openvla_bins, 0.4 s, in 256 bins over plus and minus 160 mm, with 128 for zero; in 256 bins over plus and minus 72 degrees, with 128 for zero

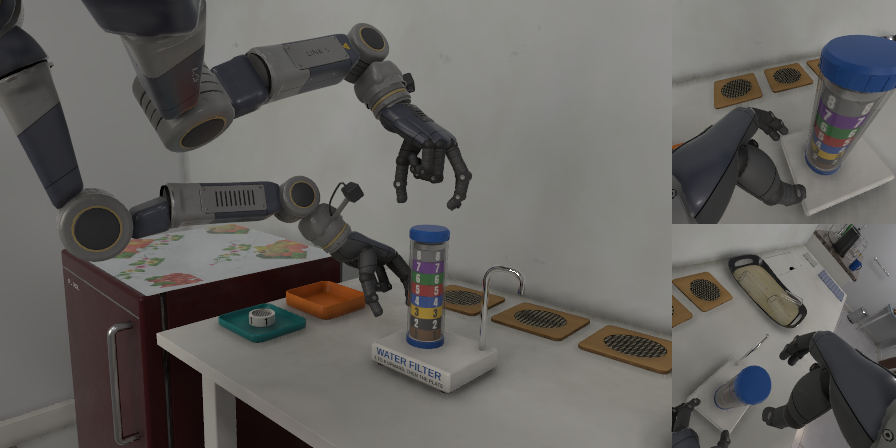R 136 -40 818, -1 98 19, 83 12 -55, 68, tips 15 5 124, 24 88 125, 6 88 125, -10 40 66, -22 39 60. L 97 129 915, 35 91 -23, -73 11 -67, 72, tips 15 -3 124, 24 -90 125, 6 -90 125, -10 -40 66, -21 -39 60. Base. Camera 388, 1 -98 -19

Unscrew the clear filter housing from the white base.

133 134 140 128 142 130 180 128 128 128 128 128 128 128 128 128 128 128 128 128 128 128 128 128 128 128 128 128 191 128 128 128 128 128 128 128 128 128 128 128 128 128 128 128 128 128 128
